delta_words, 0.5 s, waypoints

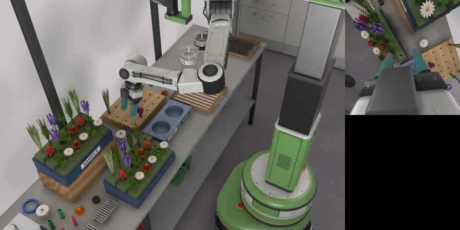R -247 1135 1197, -25 95 -18, -64 -2 77, 55. Base. Camera 2192, -3 70 71, 100 5 0

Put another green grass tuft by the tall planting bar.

R left 107 down 31 away 171 tipnear 2 ccw 3 open 1 B500500500
